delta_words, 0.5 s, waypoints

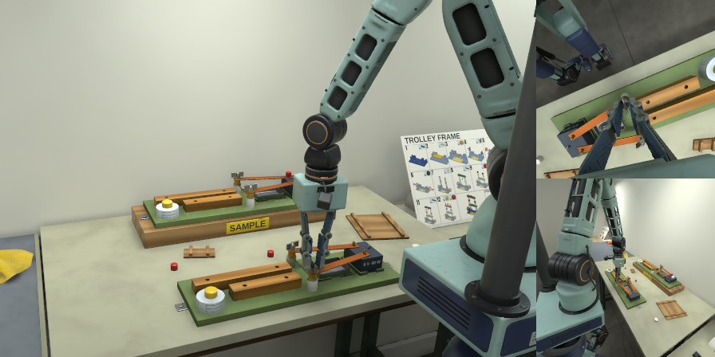R 118 539 977, 0 100 0, -96 0 -27, 17. Base. Camera 627, 1 35 94, 100 -4 0

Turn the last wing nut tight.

R right 0 cw 60 B500500500
